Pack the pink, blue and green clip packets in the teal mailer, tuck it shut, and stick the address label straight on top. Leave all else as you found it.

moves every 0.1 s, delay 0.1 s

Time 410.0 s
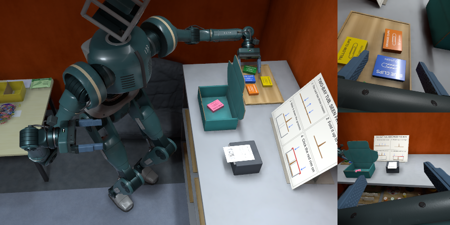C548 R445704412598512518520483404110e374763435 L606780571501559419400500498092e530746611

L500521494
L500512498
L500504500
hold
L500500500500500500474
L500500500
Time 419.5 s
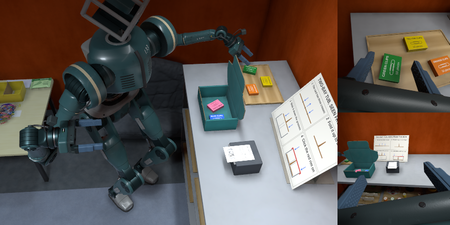C548 R445704412598512518520483404110e374763435 L610773591576559472465500406072e496758615

L512531493
L509528495
L505521497
L501511499
L500503500
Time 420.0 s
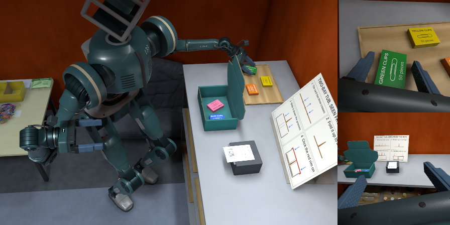C548 R445704412598512518520483404110e374763435 L615787588576559471465500406072e499762611

hold
L500500500500500500474
hold
hold
hold
hold
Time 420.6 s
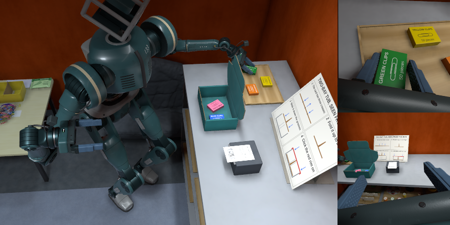C548 R445704412598512518520483404110e374763435 L615787588576559472465500406050e499762611

hold
L500500500500500500495
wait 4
L499488500499502500500
L496476499499504501500
L483476494499509502500
L468481490498515503500
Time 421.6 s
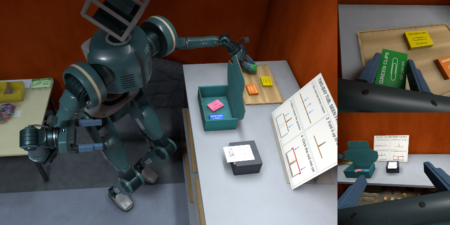C548 R445704412598512518520483404110e374763435 L612780587572560466458498409049e498759614

L455486488497516504500
L449488486497515504500
L446489484497515503500
L447490482497515503500
L448490479497515502500
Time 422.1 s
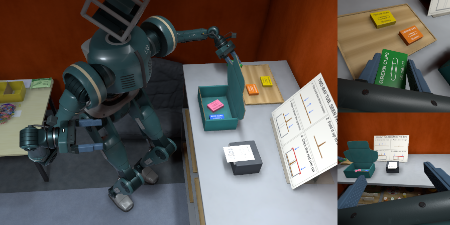C548 R445704412598512518520483404110e374763435 L588774580557562446437491423049e485755617

L449489477497516502500
L451488473496517501500
L454487469495518501500e482508489
L460487465495518501500e492515485
L467488461495519500500e500511490
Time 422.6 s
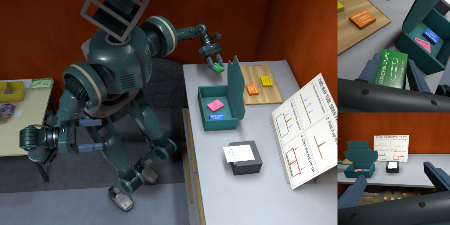C548 R445704412598512518520483404110e374763435 L561767566536559428417485446049e470755615

L475489455495519499500e509507497
L482490451495518498500e518507500
L489492448496516498500
L495495446497514497500
L501498446499511496500e541504503
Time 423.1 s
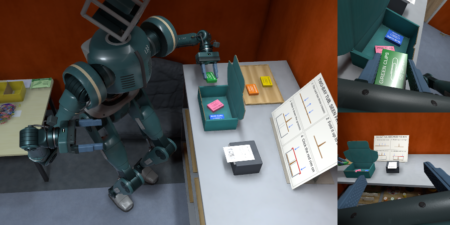C548 R445704412598512518520483404110e374763435 L550762540512552415404484477049e477760613

L505501446500509495500e546501502
L508504447501507495500
L510506448503505495500
L512508449504503494500
L512509454505501494500
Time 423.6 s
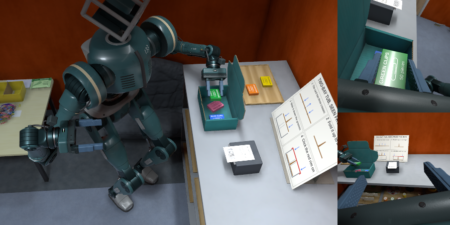C548 R445704412598512518520483404110e374763435 L553764511503554416401493492049e503761611

L509508466505500496500
L507505478504500497500
L504502489
L502501497
hold
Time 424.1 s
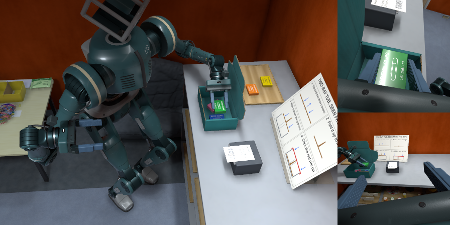C548 R445704412598512518520483404110e374763435 L556767497505559419400500493049e520762603

hold
L500514500
L500529500e484509499
L500532500
L500529500
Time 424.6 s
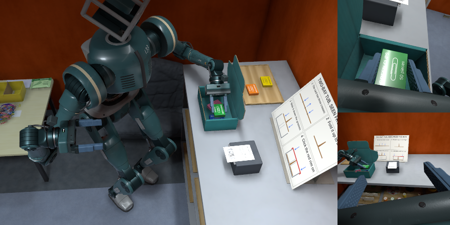C548 R445704412598512518520483404110e374763435 L556777497505558419400500493049e515765603

L500523500
L500516500
L500508500
L500502501500500500511
hold
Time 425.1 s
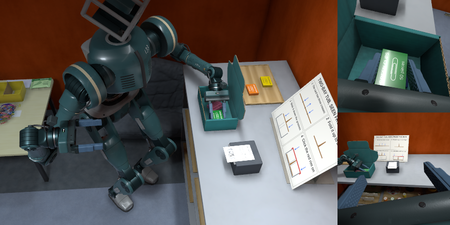C548 R445704412598512518520483404110e374763435 L556784497505559419400500493051e512766603

L500500500
hold
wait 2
R500498500 L500498500
R500493500e500493500 L500493500e500494499
R500486500e500486501 L500486500e500486499
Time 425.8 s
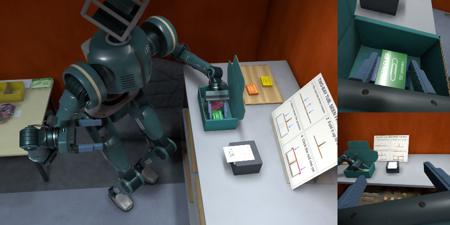C548 R445704412598512518520483404110e374763435 L556784497505559419400500493060e512766603

R500480500e500480500 L500480500e500480500
R500476500e499477497 L500476500e502478500
R500474500e499476496 L500474500e502479500
R500477500e500478498 L500477500e501479500
R500481500e500480501 L500480500e500480500
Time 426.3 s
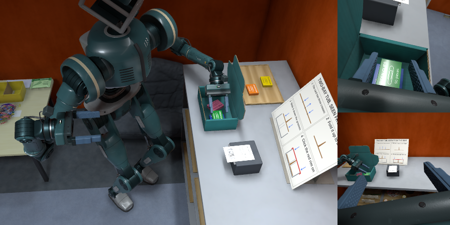C548 R445691412598512518520483404110e374749433 L556771497505559419400500493060e513753603

R500482500e500481501 L500481500e500480500
R500481500e500481501 L500481500e499481500
R500480500e501480500 L500480500e500480500
R500480500e501480501 L500481500e500480500
R500480500e500480501 L500480500e500480500
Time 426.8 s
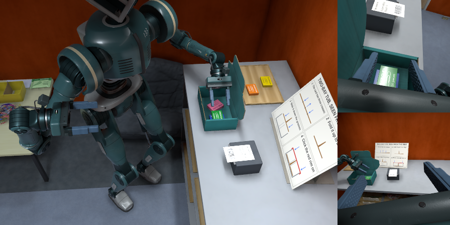C548 R445680412598512518520483404110e374738433 L556760497505559419400500493060e513742603

R500481500e500481501 L500481500e499480500
R500485500e501483504 L500485500e498481500
R500492500e502490505 L499492500e497487500
hold
hold
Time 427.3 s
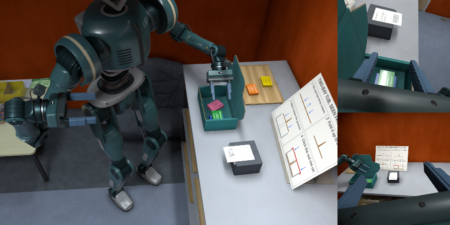C548 R445673412598512518520483404110e374732435 L556753497505559419400500493060e512735603

hold
hold
hold
R509509497500498502500 L488500510500500500476
R520520493499495504500 L475500519
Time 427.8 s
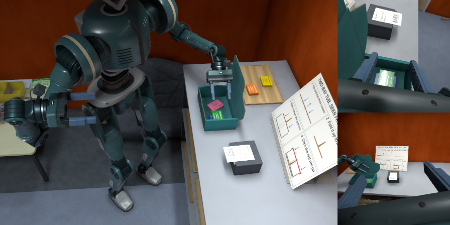C548 R445673411598512519520483404110e375732435 L556753498506558419400500493059e512735603

R528529490498493506500 L473500522
R533534487498492507460 L478500520
R535537486499491508460 L488500512
R536537486499491508460
R536537487498491507460 L500500500
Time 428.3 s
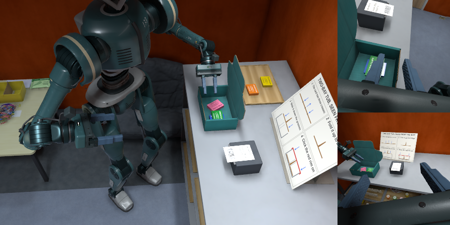C548 R462691405591524533537484408093e376729430 L545752507506558419400500493036e499729613

R536536487498492507460 L500500500501500500500
R536535487498492507460
R537535487498492507465
R537535487499492507500
R537535487499492506500
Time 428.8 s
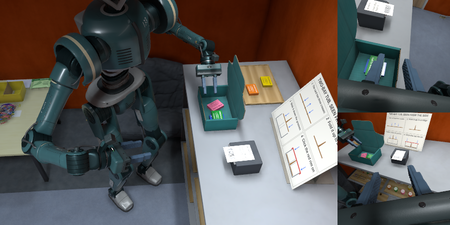C548 R482711399580537547554488417048e384724417 L545752507506559419400500493036e499729613

R538534488499492506500e544502484
R539533489499492507500e549502487
R540533490499492507500
R539533490498492507500
R539533490498492507500
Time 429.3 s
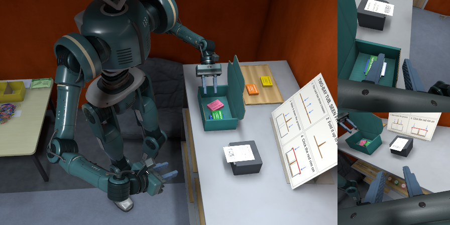C548 R503730393567546559568494427036e408723409 L545752507506559420400500493036e499729612

R537530491499493506500
R529523494499495505500
R520516496499497504500
R510508498
L500500500
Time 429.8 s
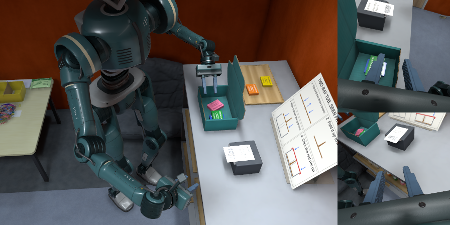C548 R518743390555553565576500435036e433717406 L545752507506559419400500493036e499729612

hold
hold
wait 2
B500500501
hold
B500500502
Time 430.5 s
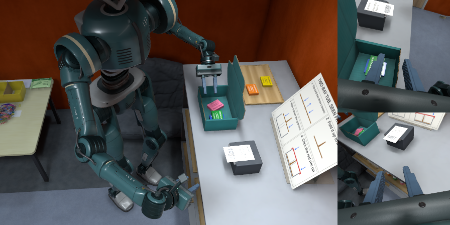C548 R519743390555553564576500435036e434717406 L545752507506559419400500493036e499729613

B500499503
B500499504
B500499504
B499499505
B499499505
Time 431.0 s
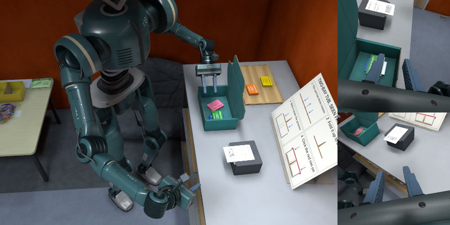C548 R520743390554553565577500436036e435717406 L545752508507559420400500492036e498729613

B500500506
B500499506
B500499507
B499499507
B499499507
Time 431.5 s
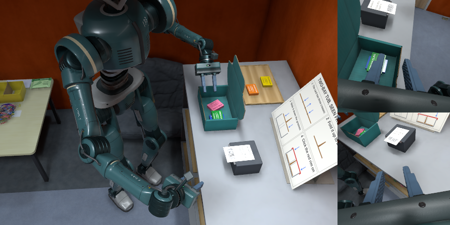C548 R522743392553553566578500438036e437717405 L545753510508559420401500490036e495729614

B499499508
B500499508
B500498508
B500498509
B499499509
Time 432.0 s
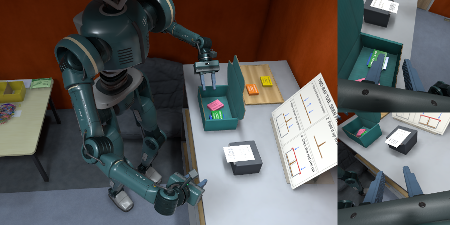C548 R526743394551553568580500440036e440717405 L544753513511559420401500487036e492729615

B499499509
B499499509
B500498509
B500498508
B500499508
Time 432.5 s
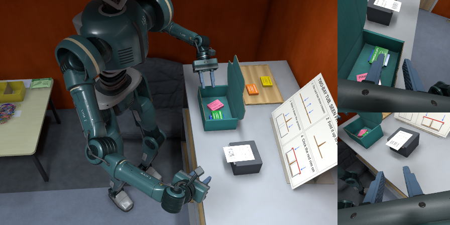C548 R530743397548553570582500443036e444717404 L544752516514559420401500483036e487729616

B499499508
B499499509
B499499508
B500499508
B500498507
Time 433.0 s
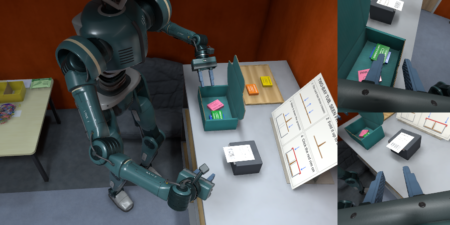C548 R533743399546553571584500446036e447717404 L543752519516559421402500480036e484729618

B500498507
B499499507
B499499506
B500499505
B500499505
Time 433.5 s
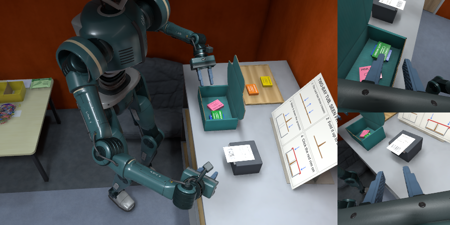C548 R535743401544553572585500448036e449717404 L542752521518559421403500477036e481729618

B500500505
B499500504
B499500504
B500499503
B500499502
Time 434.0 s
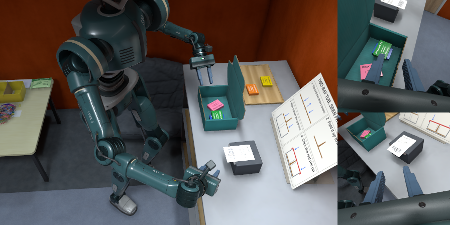C548 R537743403543553573586500449036e451717404 L542752523520559422403500476036e479729619

hold
hold
B500500503
B500499511
B499496523
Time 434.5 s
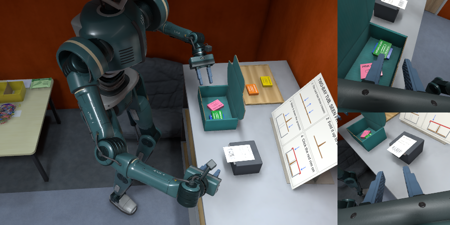C548 R538743404542553573587500450036e452717404 L542752524520559422403500475036e477729619

B498494537
B497492549
B496490559
B496489566
B496489571
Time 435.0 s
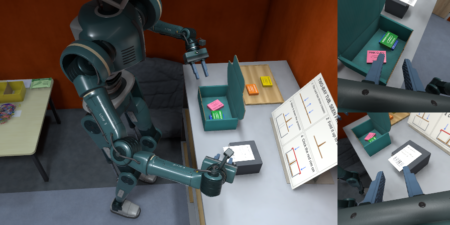C548 R551743417531553579593500463036e466717404 L537753536532559426408500461036e460729621

B496488573
B496488573
B497488570
B497489564
B497491556
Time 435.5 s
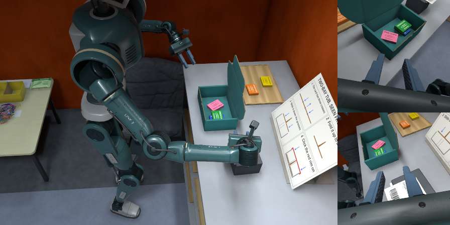C548 R570743446508553584600500490036e491717411 L524752557551559437422500437036e427729617

B497493546
B498495534
B499497521
hold
hold
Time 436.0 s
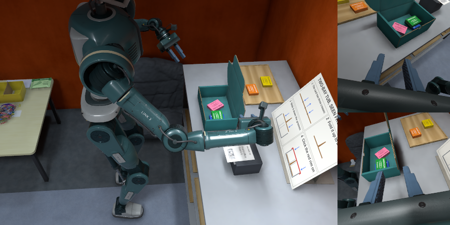C548 R577743465495553585600500506036e505717418 L514752568560559446433500425036e408729611

hold
hold
L502500500500501500500
L512499499500504500500
L524498497499508500500
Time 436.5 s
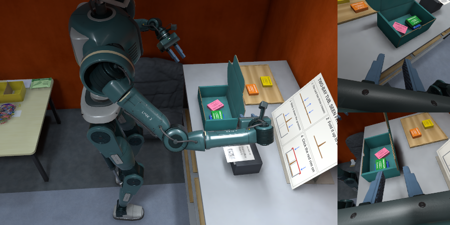C548 R577743465495553585600500506036e505717418 L515753567559559445432500427036e412730613

L535498497498512499500
L541497497498515499500
L543495497499517499500e563506507
L543494497499517499500e563506498
L543494497498516499500
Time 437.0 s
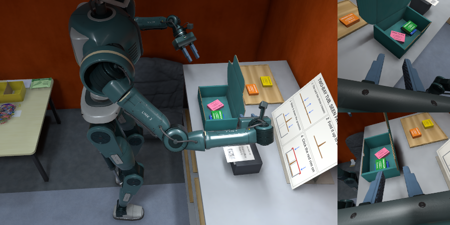C548 R577743465495553585600500506036e505717418 L533752566546557432417499444036e436732619

L542493497498516499500
L541492497498516499500
L541492497499516499500
L539492498499516499500
L537491498498515499500
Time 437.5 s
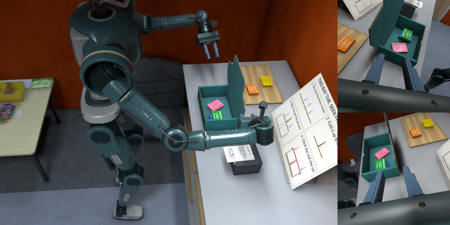C548 R577743465495553585600500506036e505717418 L558748565520555419403499475036e477728611

L530493498499512499500
L520495498500508499500
L510497500
L503499501500500500500
hold
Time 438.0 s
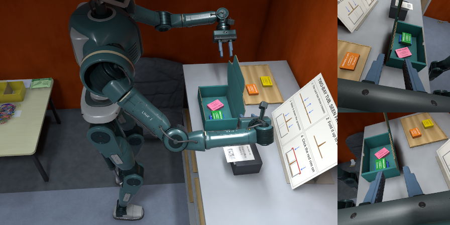C548 R577743465495553585600500506036e505717418 L570745564507553416400500492036e492720604

hold
hold
L501500500e500496505
Le500490512
Le499486515
L500499500500500499500e500486514
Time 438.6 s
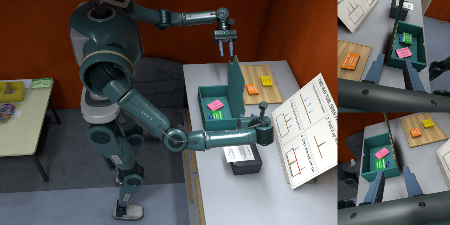C548 R577743465495553585600500506036e505717418 L570745564507553416400500491036e492718606

Le500484514
Le501483513
Le502484511
L501499500e503484508
Le504483507
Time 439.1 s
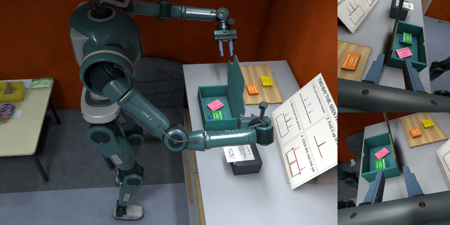C548 R577743465495553585600500506036e505717418 L570746564507553416400500491036e492707614

Le504482507
Le504483506
Le504483505
L500499499e505483504
Le505483503
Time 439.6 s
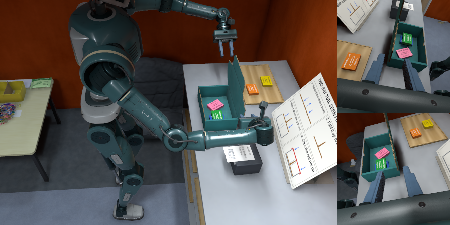C548 R577743465495553585600500506036e505717418 L570745564507553416400500491036e493700617

Le504484502
L500500500e506484500
Le506484499
L500500499500501500500e507483497
L500500499e507483496
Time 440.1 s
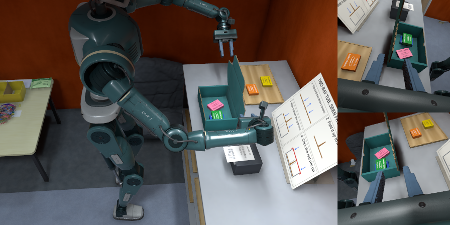C548 R577743465495553585600500506036e505717418 L570745564507553416400500491036e497689617

Le506484496
Le504489497
hold
L500500500
hold
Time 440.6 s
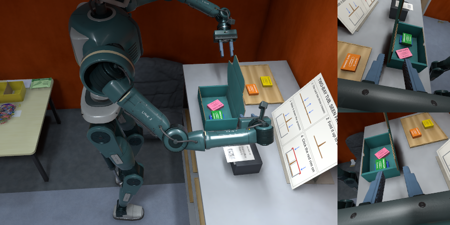C548 R577743465495553585600500506036e505717418 L570745564507553416400500492036e499684616

hold
hold
Re500495494
Re500490488
Re500487486
R500500500e501486487
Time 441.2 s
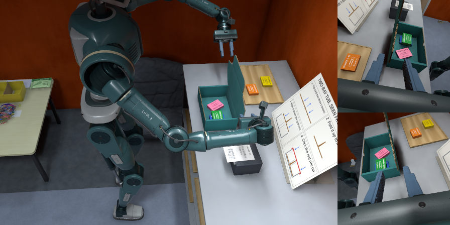C548 R577743465495553585600500506036e505715415 L570746564507553416400500492036e499684616

Re501485488
Re502485490
Re502485491
R499501500e502485491
Re503486493
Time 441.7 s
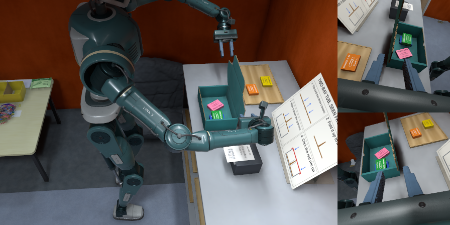C548 R577743465495553585600500506036e506706409 L570745564507553416400500492036e499684616

Re503484494
Re504484495
Re504484496
Re505485498
Re504484498
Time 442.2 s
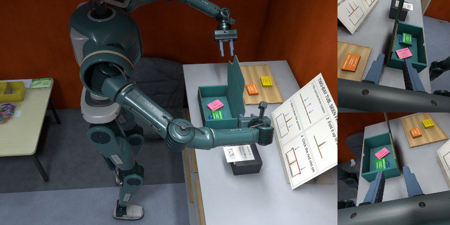C548 R577743465495553585600500506036e507698406 L570745564507553416400500492036e499684616

Re505483499
Re504485500
Re506485502
Re506484503
R500501500500500501500e505487504
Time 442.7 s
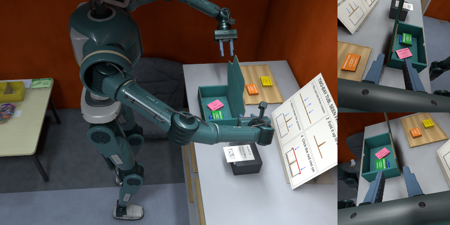C548 R577743465495553585600500506036e510687406 L570745564507553416400500492036e499684616

Re503493503
hold
hold
R501507509500499499500 L502510492
R502513518500498499500 L504520484
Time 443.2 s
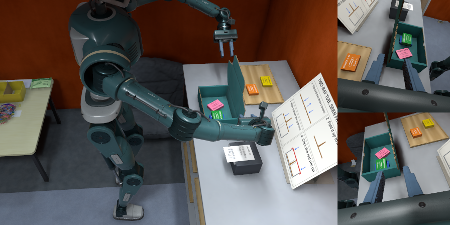C548 R577743465495553585600500506036e511686407 L570746564507553416400500492036e499684616

R503517522500498500500 L504521480
R502516522500499500500 L503516480e509507488
R500514521500499500500 L502512482
R499512519 L502509485
R499510517 L501506492
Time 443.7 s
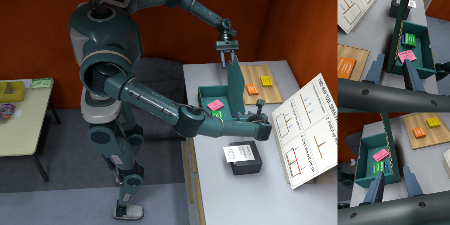C548 R578752478492553585600500509036e515692416 L572755553507553416400500492036e503690609

R499508513 L500502497
R499504507
hold
hold
R500500500500500500494 L500500500500500500494
